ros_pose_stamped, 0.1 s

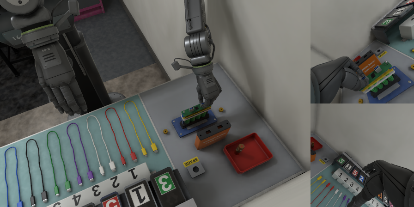R 469 75 379, 0 0 -100, 100 0 0, 81, tips 13 -10 103, 18 89 104, 3 90 105, -11 90 102, -24 88 86. L 492 415 117, 4 -6 -100, -100 -4 -4, 0, tips 13 -32 104, 13 -48 105, 5 -38 54, -8 -35 48, -18 -35 44. Base. Camera 805 147 774, -50 16 -85, 39 92 -6
right_pose: {position: {x: 0.4686, y: 0.0746, z: 0.3793}, orientation: {x: -0.707, y: -0.707, z: 0.002, w: 0.001}}
right_gripper: {position: 0.0806}
right_thumb: {thumb_x: 0.0125, thumb_y: -0.0104, thumb_z: 0.1033}
right_index: {index_x: 0.0178, index_y: 0.0890, index_z: 0.1043}
right_middle: {middle_x: 0.0033, middle_y: 0.0896, middle_z: 0.1053}
right_ring: {ring_x: -0.0106, ring_y: 0.0899, ring_z: 0.1022}
right_little: {little_x: -0.0237, little_y: 0.0878, little_z: 0.0858}
left_pose: {position: {x: 0.4915, y: 0.4148, z: 0.1169}, orientation: {x: 0.721, y: -0.692, z: 0.035, w: 0.006}}
left_gripper: {position: 0.0000}
left_thumb: {thumb_x: 0.0133, thumb_y: -0.0317, thumb_z: 0.1042}
left_index: {index_x: 0.0133, index_y: -0.0480, index_z: 0.1055}
left_middle: {middle_x: 0.0055, middle_y: -0.0379, middle_z: 0.0541}
left_ring: {ring_x: -0.0081, ring_y: -0.0352, ring_z: 0.0481}
left_little: {little_x: -0.0184, little_y: -0.0349, little_z: 0.0439}
base: {forward: 0.0000, left: 0.0000, turn_left: 0.000}

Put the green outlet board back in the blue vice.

right_pose: {position: {x: 0.4683, y: 0.0745, z: 0.3793}, orientation: {x: -0.707, y: -0.707, z: 0.001, w: 0.001}}
left_pose: {position: {x: 0.4913, y: 0.4148, z: 0.1125}, orientation: {x: 0.721, y: -0.692, z: 0.035, w: 0.006}}
left_thumb: {thumb_x: 0.0133, thumb_y: -0.0307, thumb_z: 0.1042}
left_index: {index_x: 0.0133, index_y: -0.0490, index_z: 0.1055}
left_middle: {middle_x: 0.0054, middle_y: -0.0378, middle_z: 0.0540}
left_ring: {ring_x: -0.0082, ring_y: -0.0344, ring_z: 0.0488}
left_little: {little_x: -0.0181, little_y: -0.0349, little_z: 0.0440}
base: {forward: 0.0000, left: -0.0001, turn_left: 0.000}
